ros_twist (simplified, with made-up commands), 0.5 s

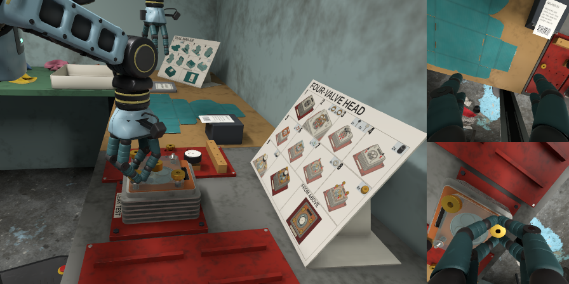R 292 -409 920, 0 0 -100, -96 -27 0, 0, tips 19 -6 130, 19 6 130, -19 8 130, -19 -4 130. L 518 134 1089, 0 0 -100, 0 -100 0, 112, tips 19 66 131, 19 -66 131, -19 -66 131, -19 66 131. Base. Camera 155 -934 1213, 47 80 -38, 87 -48 7

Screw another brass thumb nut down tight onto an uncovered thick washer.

right_twist: {linear: {x: 0.000, y: 0.001, z: 0.000}, angular: {x: 0.00, y: 0.00, z: -2.24}}
right_gripper: {position: 0.000}
right_thumb: {thumb_x: 0.000, thumb_y: 0.000, thumb_z: 0.000}
right_index: {index_x: 0.000, index_y: 0.000, index_z: 0.000}
right_middle: {middle_x: 0.000, middle_y: 0.000, middle_z: 0.000}
right_ring: {ring_x: 0.000, ring_y: 0.000, ring_z: 0.000}
left_twist: {linear: {x: 0.000, y: 0.000, z: 0.000}, angular: {x: 0.00, y: 0.00, z: 0.00}}
left_gripper: {position: 0.112}
left_thumb: {thumb_x: 0.000, thumb_y: 0.000, thumb_z: 0.000}
left_index: {index_x: 0.000, index_y: 0.000, index_z: 0.000}
left_middle: {middle_x: 0.000, middle_y: 0.000, middle_z: 0.000}
left_ring: {ring_x: 0.000, ring_y: 0.000, ring_z: 0.000}
cmd_vel: {linear: {x: 0.000, y: 0.000}, angular: {z: 0.000}}
